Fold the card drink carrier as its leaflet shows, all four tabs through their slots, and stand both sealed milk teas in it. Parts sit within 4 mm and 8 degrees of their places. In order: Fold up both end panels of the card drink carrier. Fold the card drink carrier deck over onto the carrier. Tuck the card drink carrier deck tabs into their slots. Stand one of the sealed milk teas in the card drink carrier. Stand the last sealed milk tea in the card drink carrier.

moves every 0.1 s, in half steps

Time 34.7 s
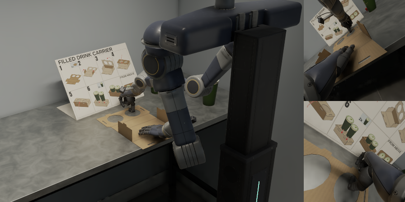C525 R472718694496600504439494579025t516519606i517575608m506543574r490540566l479539560e552656624 L511725622490598519560521423030t556396574i527357597m504345599r482354597l460377586e532666515

Rt501500500 Lm502508509
Li500502502m502508509r500503503
Lm502509510
Rt501503501i500495500 Li500502502r500503503
R502506498t502511501i501488500 Li500502503r500504504
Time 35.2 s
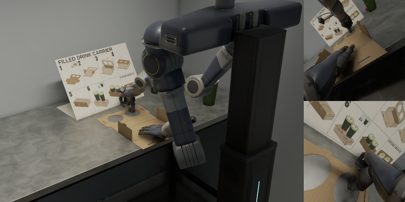C525 R472718694496600504439495579023t516520606i517572608m506543574r490540566l479539560e552656624 L511725622490598519560522423030t556396574i527358597m504345600r482355597l460377586e532666515

Ri501488500 Lm502509510
Ri501494499 Li501501502m502510510
Rt500503500i500499499 Li501501501
Rt499496499i500499499m500500499r500500499l500501499 Li501500500r500503504
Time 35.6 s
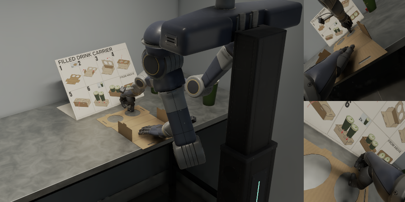C525 R472718694496600504439494579011t517528607i518563607m506543574r490540566l479539559e552656624 L511725622490598520560522423030t556396574i527357598m504346601r482355597l460377586e532666515

Rt500498498i501496498m500500497r500500497l501500497
Rt500499499m500500497l501500497
Rt501503500i501495499m500500497r500500497l501501497 Lm501510510
Rm500500497r500500497l501501497 Li499500499r500503503
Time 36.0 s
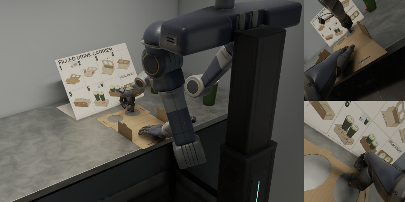C525 R472718694496600504439494579011t517527606i518562607m506543570r490540562l479540556e551656624 L511725622490598520560522423030t556396574i527357598m504346601r482355598l460377586e532666515

Ri500494499m500500497 Lm501510511
Rt500503499i501494497m500500497r500500497l500500498
Rm500500497l500500498 Lm501511511
R504504500m500500497r500501497l500500498 Lm501510510
